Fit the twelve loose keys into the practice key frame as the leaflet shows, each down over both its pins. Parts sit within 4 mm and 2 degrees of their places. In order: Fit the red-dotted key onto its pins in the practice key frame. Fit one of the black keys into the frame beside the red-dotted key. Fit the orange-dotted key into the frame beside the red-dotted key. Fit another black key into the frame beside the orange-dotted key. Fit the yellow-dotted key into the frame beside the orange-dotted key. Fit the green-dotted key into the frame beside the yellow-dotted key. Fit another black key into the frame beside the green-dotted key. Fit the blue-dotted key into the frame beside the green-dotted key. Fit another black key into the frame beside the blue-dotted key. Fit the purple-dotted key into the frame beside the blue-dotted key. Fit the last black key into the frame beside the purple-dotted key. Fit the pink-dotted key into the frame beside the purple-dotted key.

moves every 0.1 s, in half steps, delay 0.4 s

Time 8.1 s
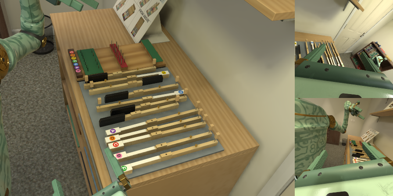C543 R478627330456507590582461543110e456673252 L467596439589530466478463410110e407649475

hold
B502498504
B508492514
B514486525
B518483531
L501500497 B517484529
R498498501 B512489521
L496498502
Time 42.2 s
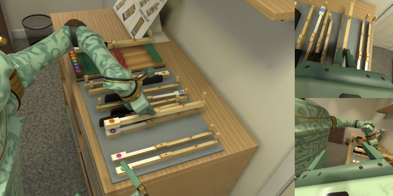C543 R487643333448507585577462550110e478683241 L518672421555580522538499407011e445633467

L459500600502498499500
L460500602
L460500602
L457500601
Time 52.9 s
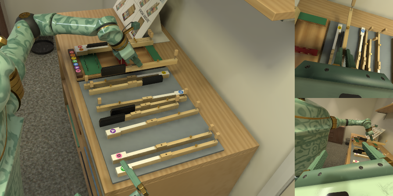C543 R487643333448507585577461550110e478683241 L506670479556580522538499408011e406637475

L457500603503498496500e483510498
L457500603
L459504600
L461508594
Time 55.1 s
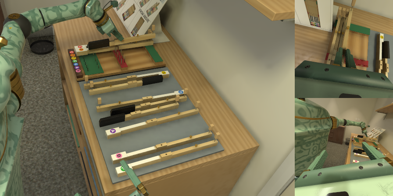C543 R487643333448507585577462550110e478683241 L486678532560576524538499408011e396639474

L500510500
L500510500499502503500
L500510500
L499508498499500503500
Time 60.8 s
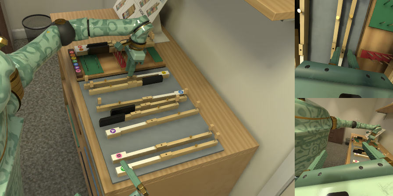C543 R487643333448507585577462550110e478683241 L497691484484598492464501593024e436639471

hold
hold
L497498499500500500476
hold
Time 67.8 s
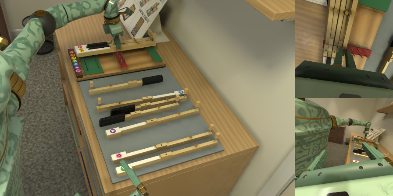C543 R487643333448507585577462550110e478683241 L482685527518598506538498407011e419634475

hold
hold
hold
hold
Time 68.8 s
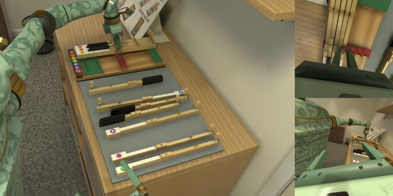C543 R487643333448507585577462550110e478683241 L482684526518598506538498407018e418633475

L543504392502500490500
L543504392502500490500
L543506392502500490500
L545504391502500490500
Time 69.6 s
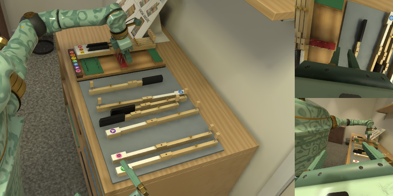C543 R487643333448507585577462550110e478683241 L498678487530595512539500408024e411636476

L545504391502502490500
L543502390502502490500
L541504391502500490500e575468479
L542504393504500491500e581464474
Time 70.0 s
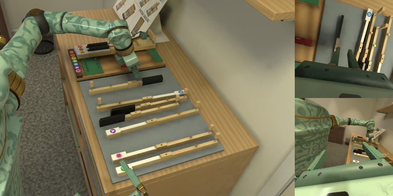C543 R487643333448507585577462550110e478682241 L507679465536592515539500408024e419631475

L543502392504500491500e584472466
L543504392502500490500e587480460
L542502393502500490500e587476451
L540502394503502489500
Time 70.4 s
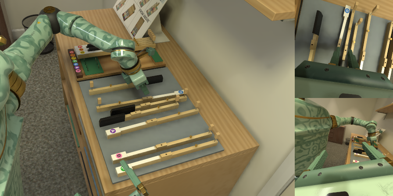C543 R487643333448507585577461550110e478682241 L516680442542589517539499408024e435625470

L541502391503502489500
L542504393503500492500
L541506396503500492500
L537512402503502492500
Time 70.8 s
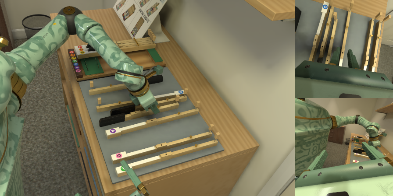C543 R487643333448507585577461550110e478683241 L524680423547586519539499408024e449621463

L529522425503502492500
L518528452
L508520480
hold
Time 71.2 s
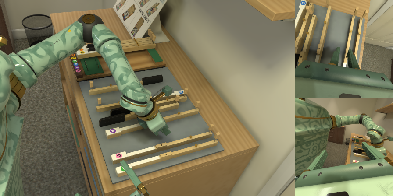C543 R487643333448507585577462550110e478683241 L533681401552583522539500408024e467619448

L498500501
hold
L498502501e499492498
L498510501e500498500
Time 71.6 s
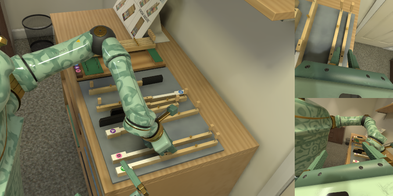C543 R487643333448507585577462550110e478683241 L537686389555581523539500408024e475622438

L497520499499500498500
L497528499
L498528501
L498522501
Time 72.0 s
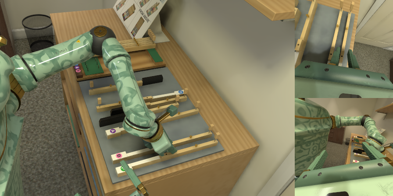C543 R487643333448507585577462550110e478683241 L537687390555581522539500408024e475621438

L499516498
L499510498
hold
L498498501
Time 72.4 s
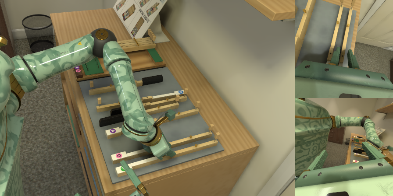C543 R487643333448507585577462550110e478683241 L537693390555580522539499408024e476625438

L498496501500500500476
hold
hold
hold
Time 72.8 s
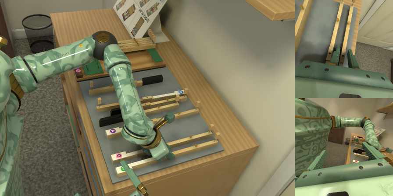C543 R487643333448507585577462550110e478683241 L537695389555580522539499408024e476626438

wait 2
L499472498
L498442501
L497414504
L494400510
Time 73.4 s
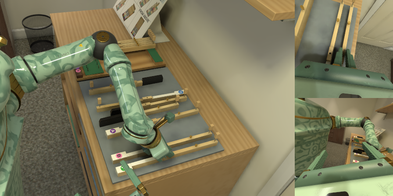C543 R487643333448507585577462550110e478683241 L537694390555580522539499408011e476626438

L484408535
L473430566
L464460593501498497500
L458482602e421498574
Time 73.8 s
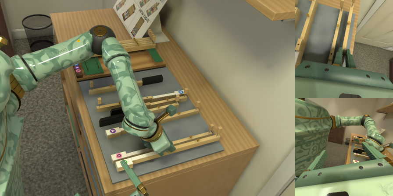C543 R487643333448507585577462550110e478683241 L537681390555581522538499408011e473617440

L457496605
L457500605
L456502606
L456500606502500499500
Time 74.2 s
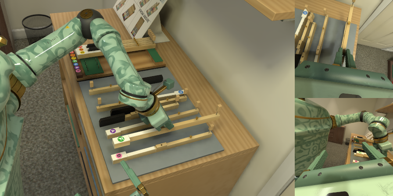C543 R487643333448507585577461550110e478683241 L532669402556580522538498408011e463614450

L457498605
L458500607
L456500606
L456500606502498499500
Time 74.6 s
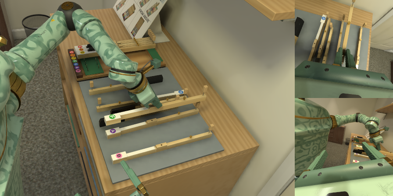C543 R487643333448507585577462550110e478683241 L524669424556580522539498408011e444618465

L457498605
L457500605
L457500605
L457500605502498499500
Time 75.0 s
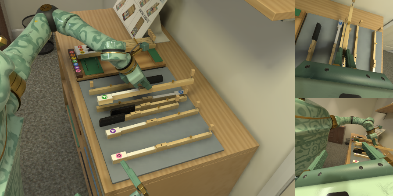C543 R487643333448507585577462550110e478683241 L514669448557579522538498407011e419631475

L456498606e444544491
L456500606e455542492
L457500605
L457500605502500499500
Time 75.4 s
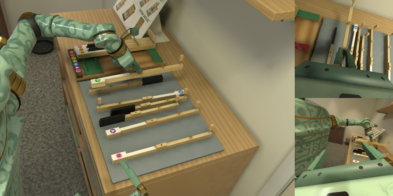C543 R487643333448507585577462550110e478683241 L505670470557579522538498408011e403640475

L457498603
L457500603e487512496
L458502602502498499500e494512496
L460508597
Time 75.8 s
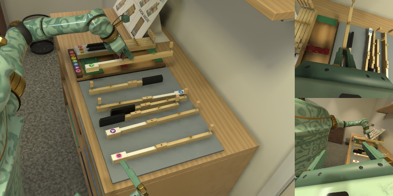C543 R487643333448507585577462550110e478683241 L497670490558579522538498408011e396646474

L469518575
L479526547
L490520521
L496506506
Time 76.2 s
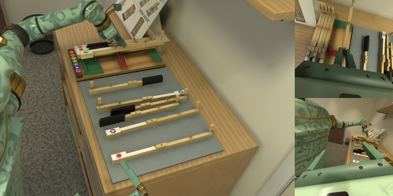C543 R487643333448507585577461550110e478682241 L488671514559578522538498407011e393649473

hold
hold
hold
hold
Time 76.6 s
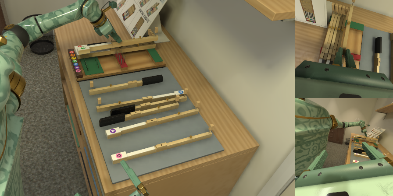C543 R487643333448507585577462550110e478683241 L484675523558578523538498408011e393649473

L501498497
hold
hold
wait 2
L499504503
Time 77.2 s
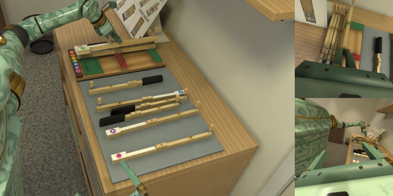C543 R487643333448507585577462550110e478683241 L484675523558578523538498408011e393649473

L497508504501500497500
L496510505
L496506505501498497500
L498504501
L499504498
L497508499
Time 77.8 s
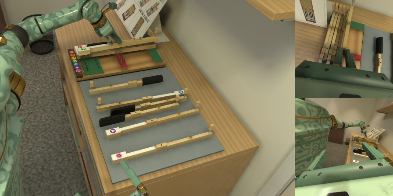C543 R487643333448507585577462550110e478683241 L484677523559577523538498408011e392649473

L498510501
L500510500
L502510499501502502500
L499510498499502503500
